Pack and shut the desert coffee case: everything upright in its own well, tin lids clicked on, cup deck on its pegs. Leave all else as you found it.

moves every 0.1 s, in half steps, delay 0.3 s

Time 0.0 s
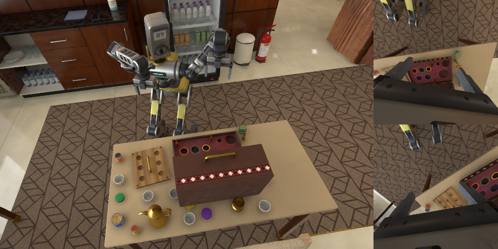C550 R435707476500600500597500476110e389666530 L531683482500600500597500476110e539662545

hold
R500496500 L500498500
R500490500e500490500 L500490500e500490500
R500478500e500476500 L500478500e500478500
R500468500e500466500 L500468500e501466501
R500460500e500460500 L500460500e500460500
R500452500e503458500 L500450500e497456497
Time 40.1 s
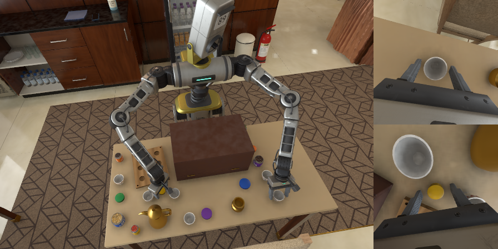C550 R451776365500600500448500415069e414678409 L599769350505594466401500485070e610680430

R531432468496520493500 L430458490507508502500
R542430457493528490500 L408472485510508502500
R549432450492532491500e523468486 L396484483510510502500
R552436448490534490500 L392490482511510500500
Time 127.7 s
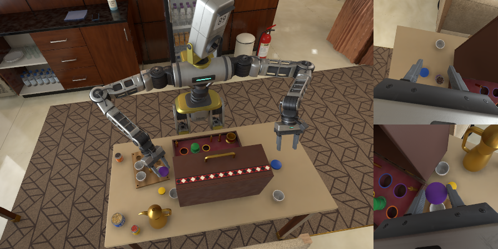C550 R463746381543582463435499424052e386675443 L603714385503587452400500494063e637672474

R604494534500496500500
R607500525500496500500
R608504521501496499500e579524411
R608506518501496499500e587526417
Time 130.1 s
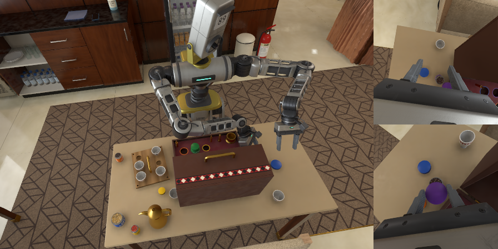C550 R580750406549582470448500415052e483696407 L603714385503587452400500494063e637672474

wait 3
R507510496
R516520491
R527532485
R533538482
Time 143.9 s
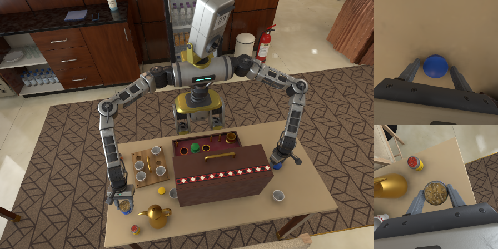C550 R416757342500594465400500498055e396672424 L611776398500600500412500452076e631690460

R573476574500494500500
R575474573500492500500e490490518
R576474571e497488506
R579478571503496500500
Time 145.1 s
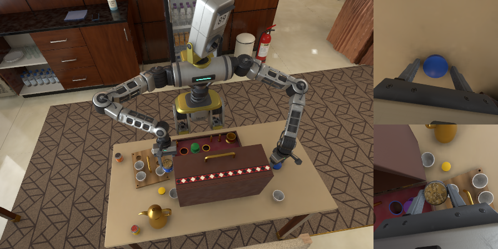C550 R467742387504594466401500489055e401667420 L611776399500600500412500452076e631690460

R601500534501510499500e612506435
R598506531500510500500e616510445
R594518529500510500500
R583528526499508499500
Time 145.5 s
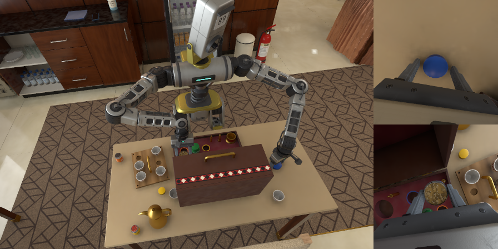C550 R488741396502594466400500494055e423667404 L611776398500600500412500452076e631690460

R560540520499506499500
R538542511
R518534505
R506522503501500499500
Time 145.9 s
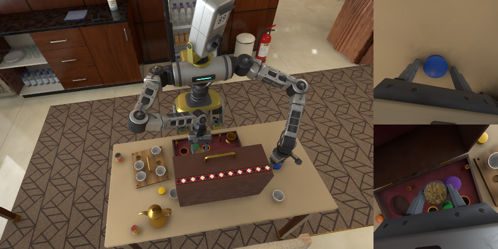C550 R507746402499594465400500501055e444674398 L611776398500600500412500452076e631689460

R500510500
R499504499
hold
hold
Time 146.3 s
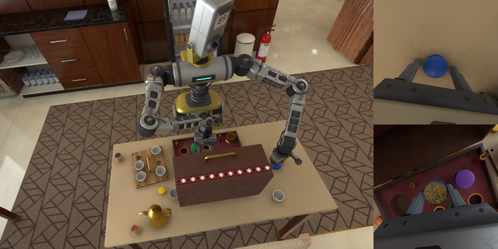C550 R511752403499594466400500502055e447678398 L611776398500600500412500452076e631689460

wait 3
R500510500
R500522500
R500532500e508512500
R500536500
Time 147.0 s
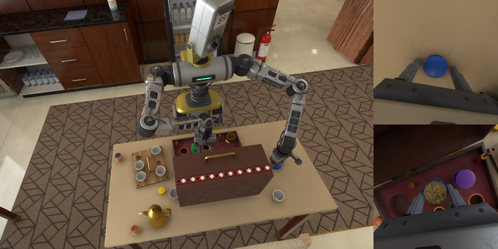C550 R511753403499594466400500502055e447678398 L611776398500600500412500452076e631689460

R500532500
R500528500
R500524500
R500522500
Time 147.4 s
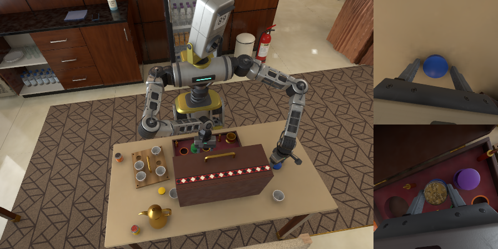C550 R511760403499594466400500502055e449682398 L611776399500600500412500452076e631690460

R500520500
R500516500
R500508500
R500502500
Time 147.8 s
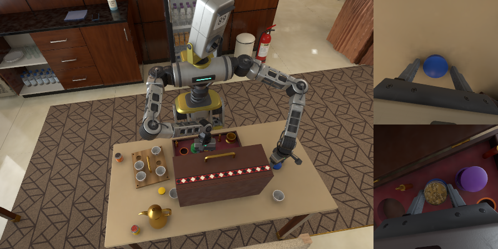C550 R511765403499594466400500502055e449685398 L611776398500600500412500452076e631690460

hold
hold
R500502500500500500514 L500500500500500500460
L500500500500500500460
L500500500500500500460
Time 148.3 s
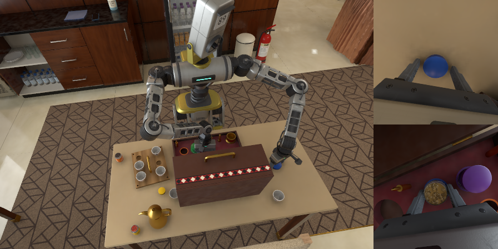C550 R511766403499594466400500502055e449686398 L611776398500600500412500452076e631690460

L500500500500500500490
R500492500 L500492500500500500490
R500480500 L499480501500500500490
R496458498500498500500 L486466508
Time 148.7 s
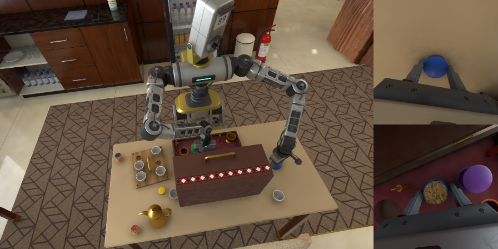C550 R511767403499594466400500502069e449686398 L611776398500600500412500452057e631690460

R490434498497496500500e483450494 L463456519
R473428492494488500500e462442498 L440454530
R449442485492476500500 L423458538500498500500
R434464480489468500500 L413462542
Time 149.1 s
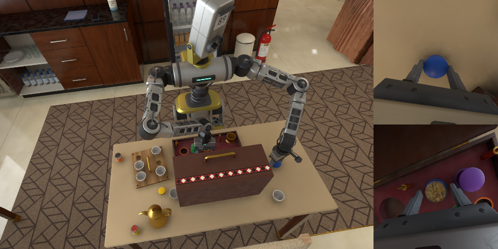C550 R510760403500594466400500501069e448683398 L608771400500600500412500452057e632688461

R428480480487466498500 L407466541501498501500
R431492480486464497500e400478540 L406472537501498501500
R433500481486464497500e391486551 L402476530
R431504483487466495500e382506571 L400478523
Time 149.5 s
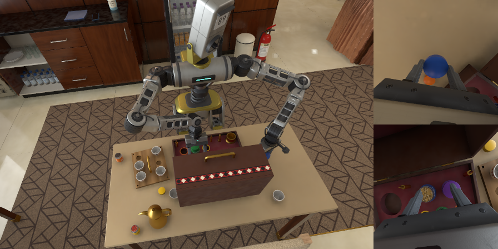C550 R499749399507591459401500483069e435672399 L591762408500600499413500451057e633686463

R431506483489466494500e380522592 L398480514e463512435
R433508484487466493500e385524609 L397482504
R431508483487466493500e402520618 L397484499
R431508483489466494500e422512615 L397488493
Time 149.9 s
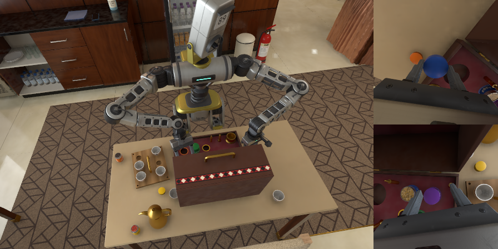C550 R484749395522586454409500458069e411670411 L570757414500600500413500450057e629688456

R434506483487464493500e441504609 L397490487
R441506484490466493500e461502587 L403490485500502500500
R452506485493470493500e476496556 L417492485
R462504483493474493500 L425494485
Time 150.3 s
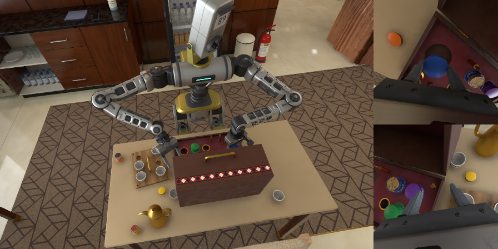C550 R468751391540580455426500433069e387674440 L545753413500600500413500451057e613692436

R469504482494476494500 L432496487
R474504484496476496500 L439496489499502501500
R478504482496478496500 L442496489
R481506483496476496500 L445496489
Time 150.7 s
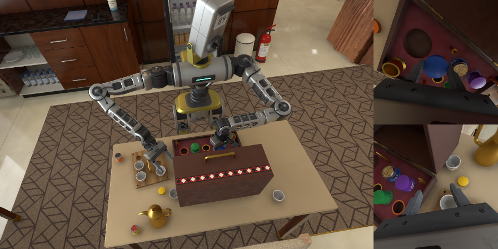C550 R460752388552576460438501421069e383674449 L530752410500600500413500451057e601694427

R484508477496472496500 L448496489
R487508471497468494500e512512472 L452496490
R497508465499464496500e518516458 L462496492
R507508458500462497500 L473498495
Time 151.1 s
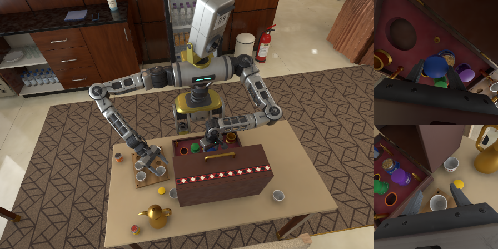C550 R454753383561573469455500411069e384673447 L516751407500600500412500452057e587695421

R521508452499462499500
R531510448499462501500 L497502500
R544512445500464503500 L500500500
R552512442500466506500
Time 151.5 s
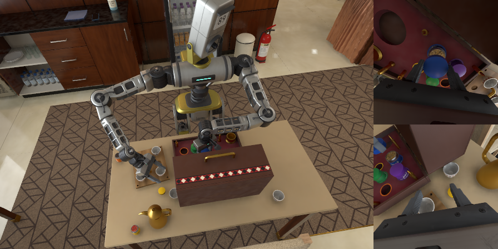C550 R455755376569571485478501403069e387676439 L510751406500600500412500452057e581695419

R552512448500472506500
R544508456498478504500
R531506468498486504500
R520504481498490504500
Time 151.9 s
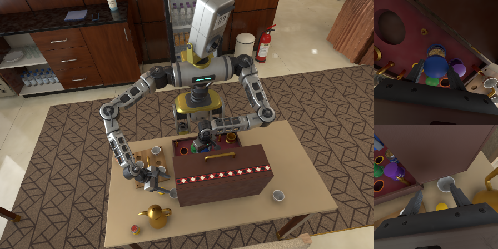C550 R466758363568573505507500400069e404682418 L510751406500600500412500452057e581695419

R509502492
R502500496
hold
hold
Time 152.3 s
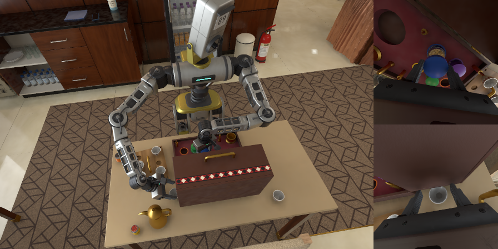C550 R471758358566574510515500401069e411684412 L510751406500600500412500452057e581695419

hold
R500512500 L500508497
R500524503 L502520496
R501534501e514514492 L504532493
R500538500 L504538493
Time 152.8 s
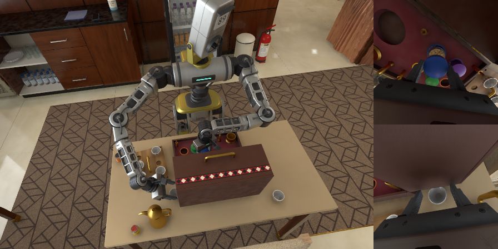C550 R471759358566574510515500401069e412684412 L510751406500600500412500452057e581695419

R500532500 L502536493
R500522500 L500530497
R500510500 L500524500
R500504500 L500522500
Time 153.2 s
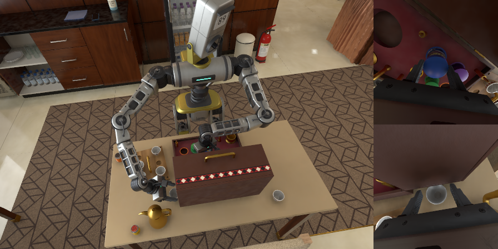C550 R471766358566575510515500401069e414688411 L511758404500600500412500452057e581698421

L500520500
L500516500
hold
hold
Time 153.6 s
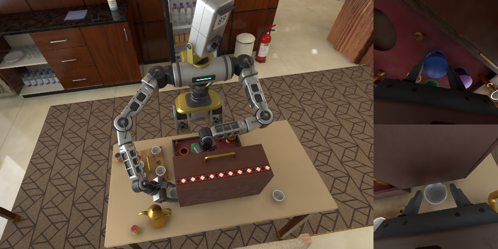C550 R471768358566574510515500401069e415689411 L511763404500600500412500452057e580700421

L501508501
L501502501
L499500501
hold
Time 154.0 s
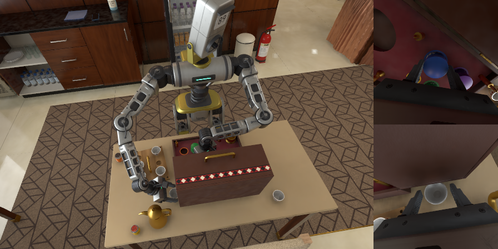C550 R471768358566574510515500401069e415689411 L511763404500600499412500452057e580700421

hold
hold
R500500500500500500460 L500500500500502500513
R500500500500500500460
R500500500500500500460
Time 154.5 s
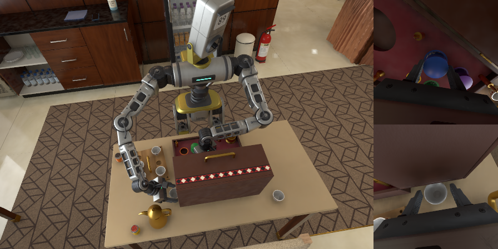C550 R471768358566574510515500401069e415689411 L511763404500600500412500452057e580700421

R500500500500500500490
R500494500500500500490 L500492500
R499482501500500500490 L500480500
R486470511500496500500 L513466502500498500500
R465458527500488500500 L534452504497498497500
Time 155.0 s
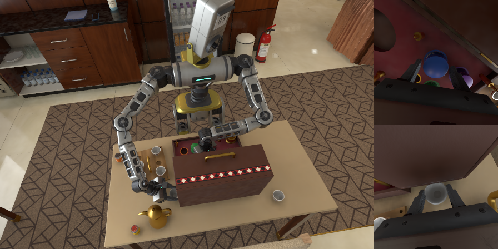C550 R471768358566574510515500401052e415689411 L511763404500600500412500453070e580700421

R447456542501482499500 L559448504493498496500
R431462555501476499500 L582456508490498496500
R421468562500474500500 L596466508489496494500
R419472563500472500500 L603472510489496491500
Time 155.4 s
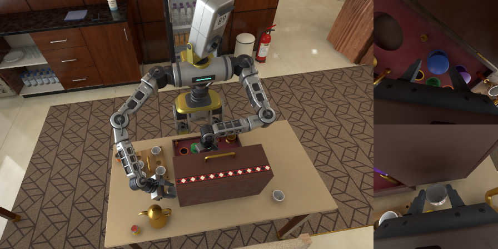C550 R466761362565575513520500402052e408683414 L516754404501600498412500452070e587695421

R419474566501472499500 L603474507489498491500
R422474569501470499500 L603474504487500493500e582464549
R429472573500468500500 L600470498487504493500
R440472579501466501500 L599466491489508491500
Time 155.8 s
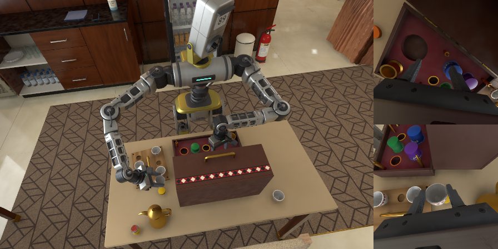C550 R449754375562574526539500408052e398679424 L536747406506599489414500450070e606690429

R471472583501466501500e471478545 L598462484487510493500
R512474582500468500500e476478536 L595458478487512493500
R542490573500472500500e490492518 L593456473487516493500
R552520558503478500500 L589454465486520494500
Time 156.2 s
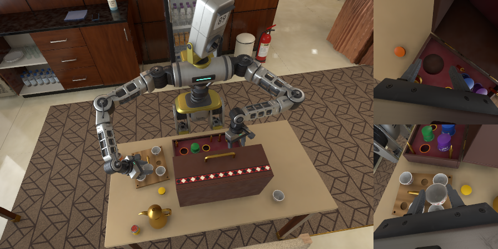C550 R435748391554575539559500419052e390675434 L558740406511597480412500453070e622682442

R546542539503484500500 L583450460486524494500
R526552522500492500500 L582448455486526494500
R511546509 L579448455485526495500
R503532503 L575450457486526497500
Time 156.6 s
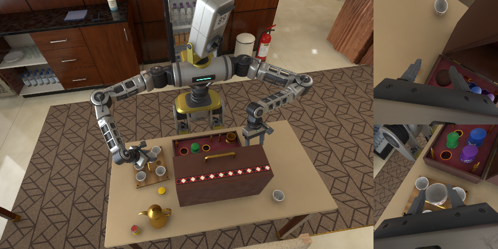C550 R442748404546575548572500431052e389674436 L576731400511595470407499463070e631677455

R501518499500500500500 L566458462489522497500
R501508499 L555464467490518498500
L540474476492514500500
L526486484493510498500
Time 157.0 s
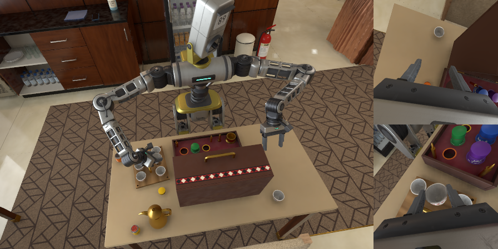C550 R446757407544574550575500433052e391678432 L594719390507590457401500484070e637672470

R499500499 L516494491496506498500
hold
R500500500
hold
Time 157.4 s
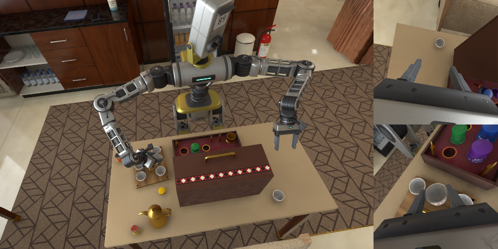C550 R446758407544574550575500434052e391678432 L602715386503588452400500493070e637672474

hold
hold
R500490500503500497500
R501480501506498494500
R500484503513498488500
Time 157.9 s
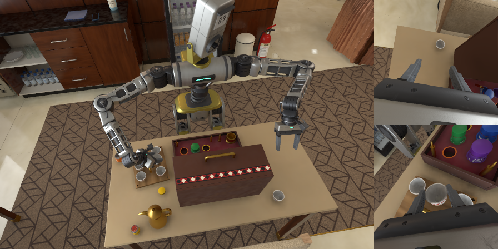C550 R446758407544574550575500434052e391678432 L603714385503587451400500494070e637672474

R503494506519498482500
R503506506520498484500
R503510506517498486500
R501510504512500489500
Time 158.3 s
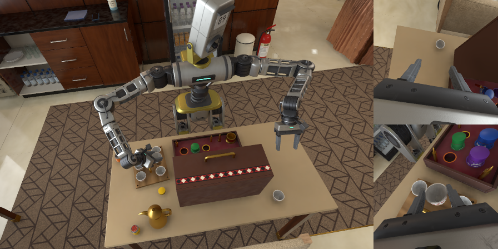C550 R446755408550566557576500434052e392679430 L603714385503587451400500494070e637672474

R501506501507500493500
hold
R500502500501500499500
hold
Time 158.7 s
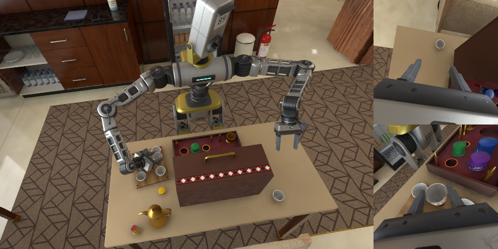C550 R446757409554555563576500435052e395683427 L603714385503587451400500494070e637672474

hold
hold
hold
hold
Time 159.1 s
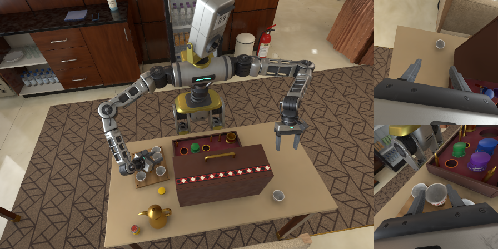C550 R446757409555555564576500435052e396683427 L603714385503587451400500494070e637672474

R500512500
R499524501
R500530503
R500532500e515510483
R500528500e515508483
R501520499e509510492
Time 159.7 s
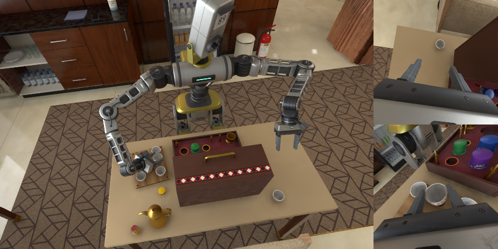C550 R446761409555554564576500435052e397685426 L603714385503587451400500494070e637672474

hold
R499504499
hold
R500500500
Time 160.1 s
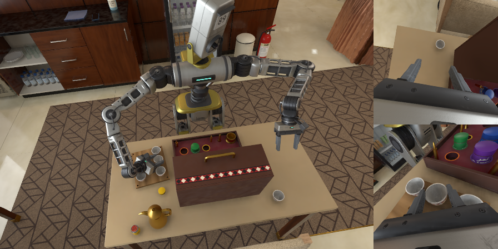C550 R446766409555554564576500435052e399687424 L603714385503587451400500494070e637672474

R500500500500500500510
R500500500500500500509
hold
hold
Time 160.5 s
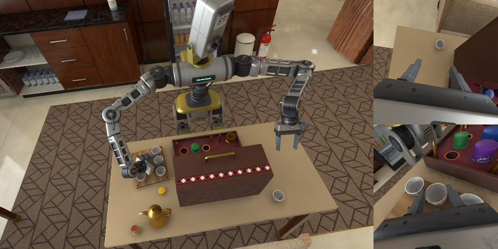C550 R446766409555555564576500435062e399687424 L603714385503587451400500494070e637672474

R500498500
R500486500
R503472500
R521456502497506503500
R542450504493514507500
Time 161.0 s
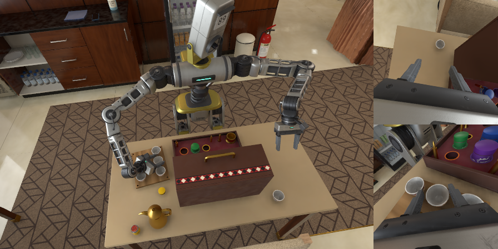C550 R446765409555555564576500435061e399686424 L603714385503587451400500494070e637672474

R564458503490524512500
R579474505488530514500
R588484505487530515500
R590490505487530515500e499480499
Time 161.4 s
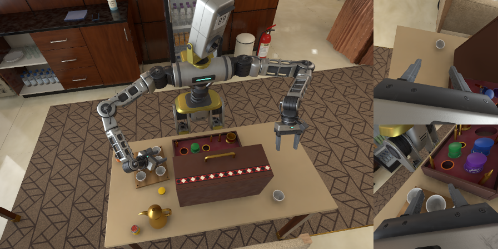C550 R455756410557561555569500428061e393680429 L603714385503587451400500494070e637672474

R597492507490530515500e510484482
R603492510491528517500e521486467
R606492510493526515500e537486449
R606492510494522511500e554484435
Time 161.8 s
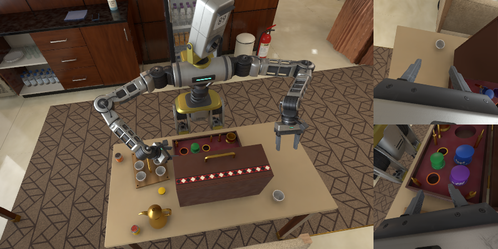C550 R475753411560572536552500414061e393677429 L603714385503587451400500494070e637672474

R607494511497520508500e574480424
R606496513497518508500
R606496513498514507500
R606494513497512506500
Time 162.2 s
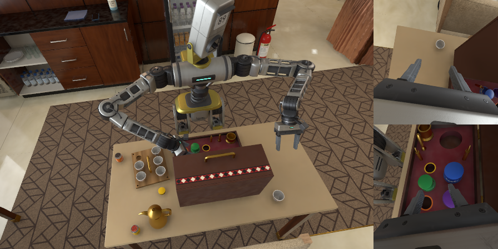C550 R498752413558578523537500407061e405673416 L603714385503587451400500494070e637671474

R606494513497512506500
R606494513500512506500
R606494513500510506500e605512469
R604492511497510506500e608508477
